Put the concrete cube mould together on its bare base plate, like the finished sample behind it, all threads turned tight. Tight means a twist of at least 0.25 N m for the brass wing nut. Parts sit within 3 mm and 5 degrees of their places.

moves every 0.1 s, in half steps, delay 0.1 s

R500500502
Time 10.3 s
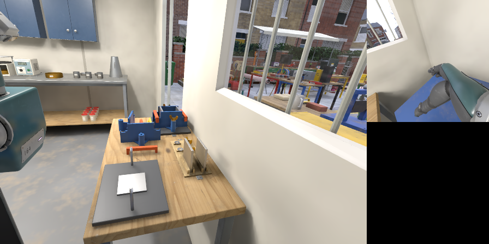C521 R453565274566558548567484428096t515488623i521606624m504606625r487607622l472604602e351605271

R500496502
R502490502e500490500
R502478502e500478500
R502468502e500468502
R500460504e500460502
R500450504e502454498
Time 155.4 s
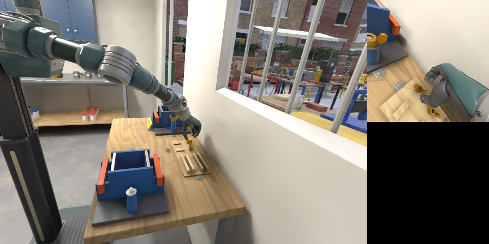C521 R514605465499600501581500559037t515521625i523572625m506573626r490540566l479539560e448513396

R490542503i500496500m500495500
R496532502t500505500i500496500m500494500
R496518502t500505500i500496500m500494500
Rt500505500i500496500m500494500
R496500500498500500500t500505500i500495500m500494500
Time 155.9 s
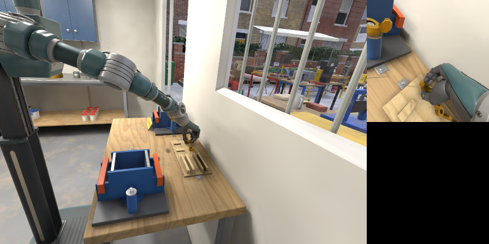C521 R513612465499600501580500559021t515529625i523566625m506563626r490540566l479539560e447518399

Rt500506499i500495500m500494499
Rt500502499i500495500m500499499
Ri500495500
Rt500506498i500499499m500497499
Rt501514496i499497498m500493498r500500498l500500498
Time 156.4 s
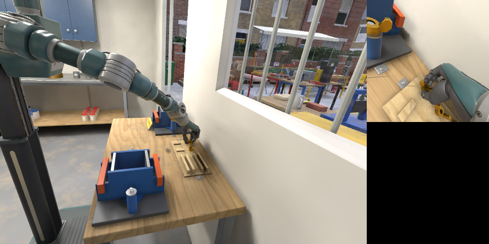C521 R513612465499600500580501559016t515530625i524561626m506561625r490540566l479539560e447518399

Rt502521494i499493497m499490497r500500497l501500497
Rt501517495i499493498m499492497
Rr500500497l501501497
Rr500500497
Rl501500498
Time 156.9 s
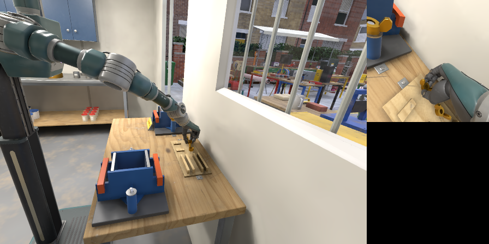C521 R513612465499600500580501559013t516532624i524562625m506559625r490540562l479540556e447518399

Rr500500497l500500498
R492498497
R476486482r500501497l500500498
R454474459
R430462435r500501498l500501498
R413460421t501517495i498491497m500491496e482464378
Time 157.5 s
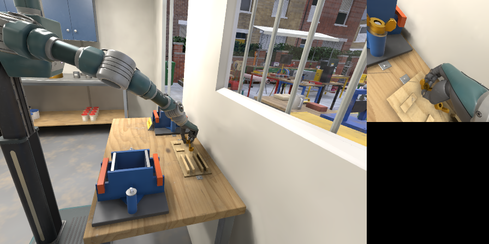C521 R507609460499600500580500559013t516532624i524562625m506559625r490541558l479540553e447513386

R408460417500498500500t501519494i498490497r499501499e472468379
R405460418m500490495l500501499
R405460418500498502500r500501499
R408460417r500502499
R408462415500498502500
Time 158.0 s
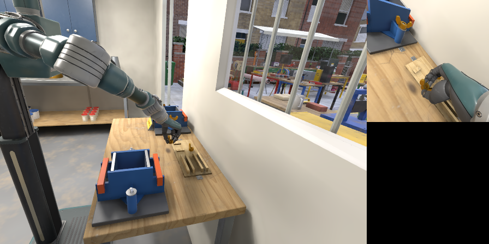C521 R484598438500600501580499560013t516532624i523561625m507559625r490542556l478541551e435507355

R408462415e429466405
R408462415498498502500e420466410
R409464419
R415470425498498502500
R426476435
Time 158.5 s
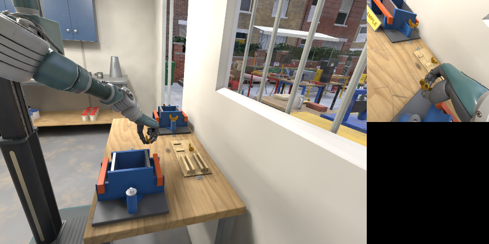C521 R462588417500600501579500561013t516532624i523561625m507559625r490543556l478541551e414500332

R445490450500498502500
R465502468500498502500
R481508486
hold
hold
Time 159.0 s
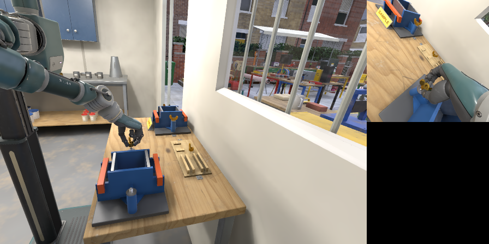C521 R452587407499600500579500562013t516532624i523561625m507559625r490543556l478541551e403500326

hold
hold
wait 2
R500500502
hold
hold
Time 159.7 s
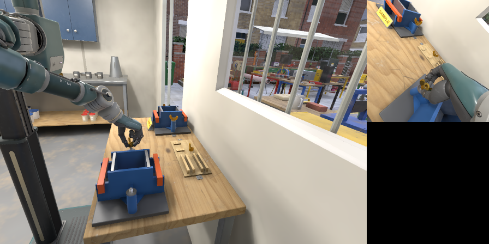C521 R452587407499600500579500562013t516532624i523561625m507559625r490543556l478541551e403500326

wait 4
R498500498502500498500
R498502496504500498500
R498504498504500498500
R498506500
R500506502
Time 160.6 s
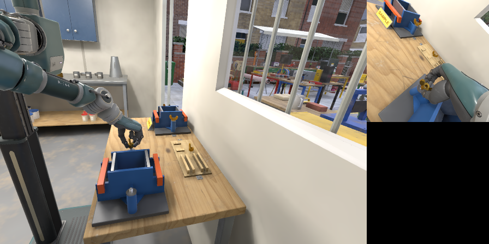C521 R452588407500600503579498562013t516532624i523561625m507559625r490543556l478541551e402500325

R498506502
R498506504
R496508502
R498506502
R498506502
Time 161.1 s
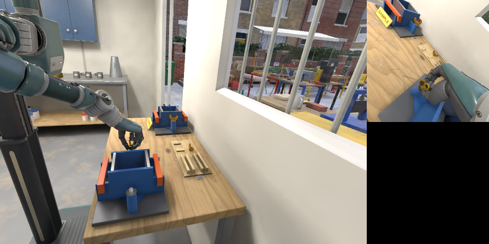C521 R452590407500600503579498562013t516532624i523561625m507559625r490543556l478541551e403500326

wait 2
Rt500515496i499493498m499492497
R498500502t500505499i500498499m500497499
Rt500499500i500501500m500501500
R498496502t500499500i500502500
R496474502t500499500i500502500m500502500
R496450502t500498500i500502500m500503500
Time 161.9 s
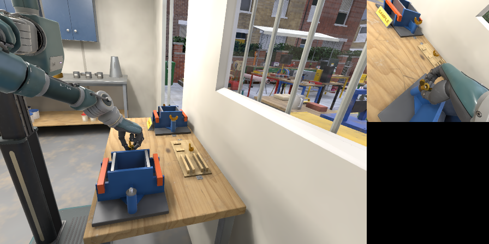C521 R452590407500600503579498562017t515530625i524563625m507561625r490543556l478541551e402500325

R496442502t500495500i500505500m500507500r500499501l500499501
R498452502t500490499i500511500m500512500r500500503l501498503
R498474502t500490499i500510500m500512500r500499504l501498505
R498490504i500507500r500497504l500499503
Rt500497500r500498506l500500502
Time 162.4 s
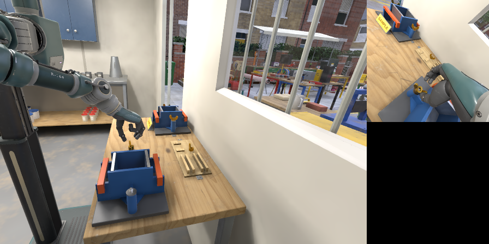C521 R452579407500600503579498562038t515520624i524574625m507573625r490542559l479539555e398498323

Rl500500502
R500498504500500498500t500501500r500500505l501500504
R517494514501502486500t500506500i500498500m500498500r500500502
R536492526503506472500t500502500
R552502539506508462500t500505500i500497500m500497500
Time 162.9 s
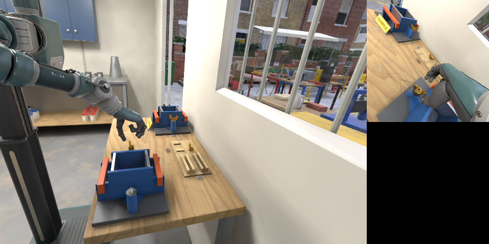C521 R455578408506600503579493561038t515521624i524574625m507574625r490540566l479539559e400499324

R560516546508510459500t500498500i500499500m500499500
R569524551510510459500e555550535
R579530556512512463500i500501500
R589534561511512471500
R594534565512512481500
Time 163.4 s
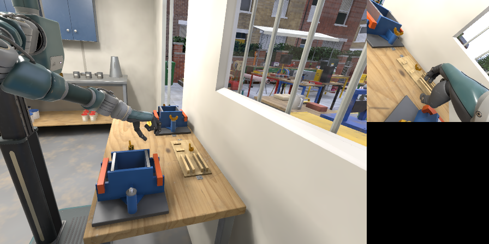C521 R474584421538592509577463552038t515520624i524573625m507573625r490540566l479539559e416511335

R598532566511512495500e567544575
R600532564505512509500e572524583
R600528562500512522500e576502590
R591528557497512536500e577480598
R583522552494512544500e576460608
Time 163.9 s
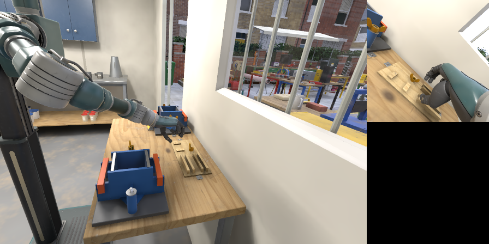C521 R500593437533594509584466541038t515520624i524573625m507573625r490540566l479539559e435516357

R572524545492510541500e567454613
R562526540490508537500e555466618
R547530531493506529500e533492596
R528530521496504520500e516520566
R509530507e504524537
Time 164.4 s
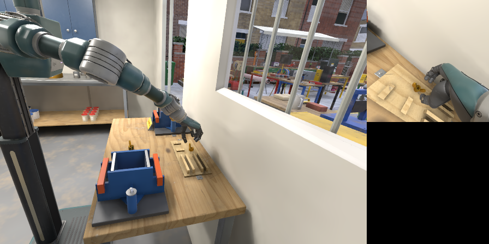C521 R516601447502600502593498537038t515520624i524573625m507573625r490540566l479539559e447511382

R500516502500502502500e500516516
hold
hold
hold
hold
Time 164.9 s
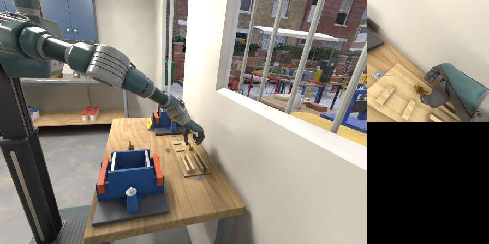C521 R516604447500600501593500536038t515520624i524573625m507573625r490540566l479539559e447513384

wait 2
R496516502498500500500t500504500i500495500m500495500
R494534501498502500500
R494542501498502500500t500504500i500495500m500495500
R496534502498502500500t500504500i500495500m500495500
R496518502i500495500m500495500
Rt500503500i500495500m500495500
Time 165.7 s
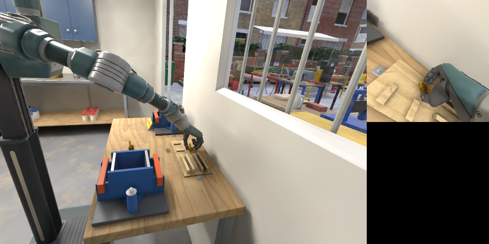C521 R516612447499600500594501534026t515525624i524566625m507566625r490540566l479539559e446518387

Rt500504500i500495500m500495500
Rt500504500i500495500m500495500
Rt500504500i500494500m500495500
Rt500501500i500494500m500495500
Rt500499500m500500499
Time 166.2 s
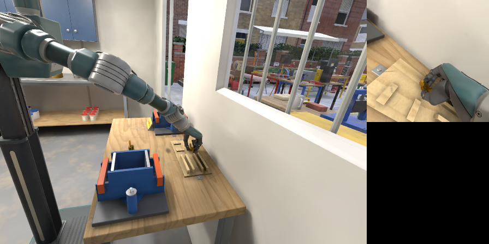C521 R516612447500600500594500534016t515528625i524561626m507559626r490540566l479539559e446518387

Rt500508498i499496498m499497498
Rt501517495i498494497m499494497r500500497l500500498
Rt502523493i498492496m499491496
Rr500500497l501500497
Rt502519494i498490497r500500497
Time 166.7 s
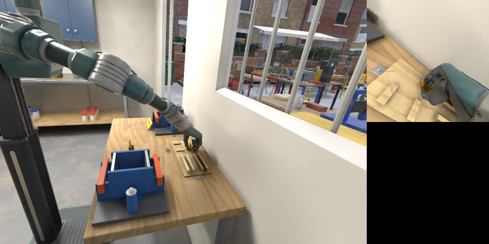C521 R516612447499600500594500534013t515531624i524560625m506558625r490540563l479539557e446518387

Rr500500497l501501498
Ri498489496r500500497l500500498
R496496500
R495470493r500501497l500500498
R489438485e503456464
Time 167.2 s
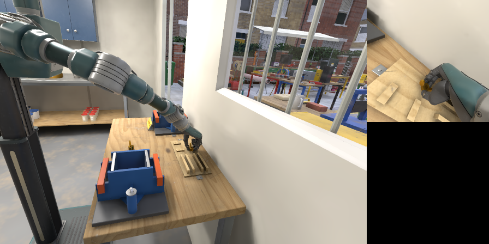C521 R515612447499600500594501534013t515531624i523560625m506558625r490540560l479539554e446517385

R476416457e497438431
R459420428r500501498l500501498
R447438400
R442456392
R441466388r499501499l500501499
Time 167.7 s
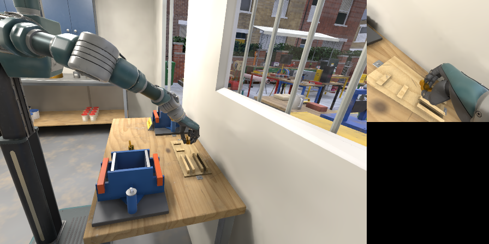C521 R508594430500600500594500534013t515531624i523559625m506557625r490541557l478541551e439504361

R440468390e435470399
R439468388e425468402
R439468388e420470410
R439470388e412480415
R440470390
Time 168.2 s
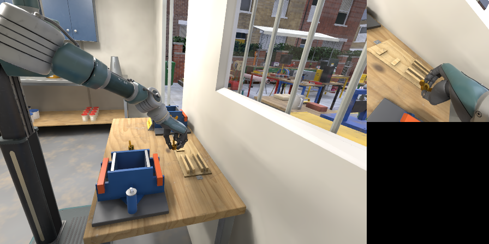C521 R493586401500600500594500534013t515531624i523559625m506557625r490542556l478542551e419497336

R440468390
R440468390
R440468390500500502500
R440470390
R442480394
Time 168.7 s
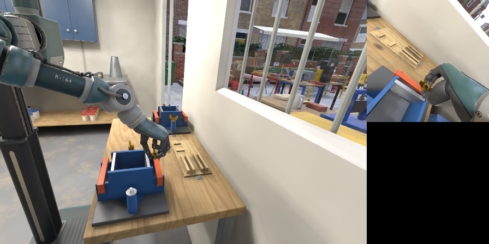C521 R478578373500600500594500534013t515531624i523559625m506557625r490542556l478542551e389498320

R447496402
R459524426
R473546449
R486552475
R495546491
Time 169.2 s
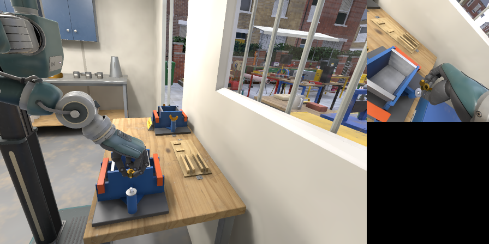C521 R468582352500600500594500534013t515531624i523559625m506557625r490542556l478542551e376499317

R496528502t501519494r500501500
hold
hold
hold
hold
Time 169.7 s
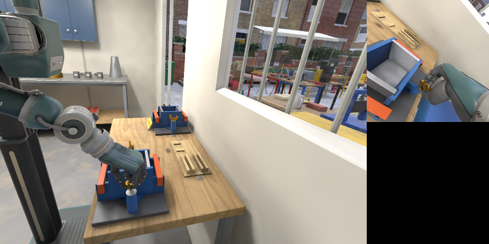C521 R467587352500600500594500534013t515531624i523559625m506557625r490543556l478542551e378498318

hold
R500498504
R499498506
hold
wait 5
R500500500498500498500
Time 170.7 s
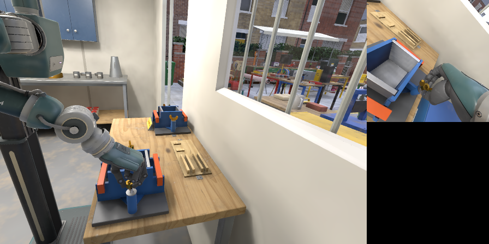C521 R468587352499600500594501534013t515531624i523559625m506557625r490543556l478542551e379498318

R502502498
R502502500498500498500
R500502502
R498502502
R498504502
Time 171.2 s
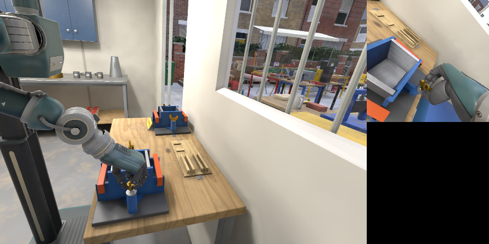C521 R469588352501600499594500534013t515531624i523559625m506557625r490543556l478542551e379498318

R498504502
R498506504
R498506504
R498508504
R498506502
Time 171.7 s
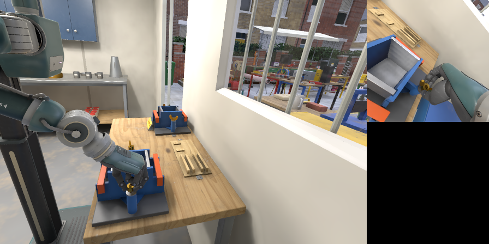C521 R469590352501600499594500534013t515531624i523559625m506557625r490543556l478542551e381498318

R498506502
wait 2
Rt500515496i499492498m500495498
R498500502t500505499i500497499m500498499
Rt500499500i500501500m500501500
R498496502t500499500m500501500
R496474504t500498500i499502500m500502500
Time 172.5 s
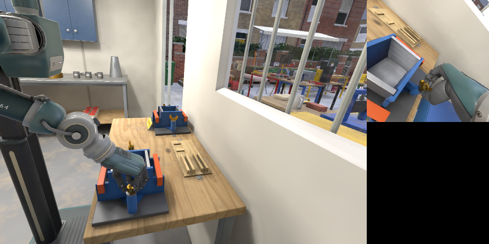C521 R469591352501600499594500534015t515529624i524560626m506558624r490543556l478542551e381498318

R496450504t500498500i499502500m500502500
R496442504t500495500i500507500m500507500r500499501l500499501
R496452504t500490500i500512500m500514501r500499502
R498474504i500512500m500514501r500498506l501498505
R500490504r500499504l501499504
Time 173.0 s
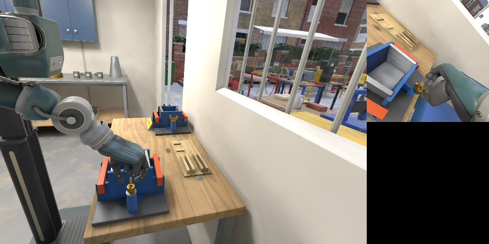C521 R468580352501600499594500534033t515522624i523570626m506569625r490542557l478541552e375498317

Ri500503500r500497504
Rm501501500r500498503l501499503
Rr500500502l500500502
Rt515505501i501510500m500505501r500501501
Rt541527493i502532495m500526503r499502519l500499505
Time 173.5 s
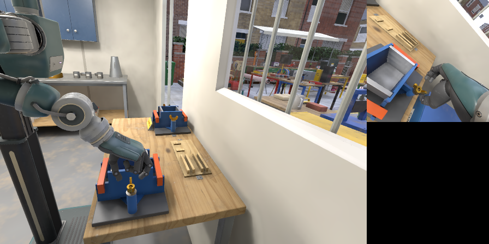C521 R469580352501600499594500534042t515518624i523575626m507575626r490540563l479539557e375498317

Rt552549477i503554483m499549497r497521547l497505529
Rt537564461i502552476m498563482r493570552l488539546
Rt502564454i501536476m498547479r493598519l478576527
Rt486543468i500516486m499528480r496580491l483576499
Rt490518486i500505495m500507494l495542487
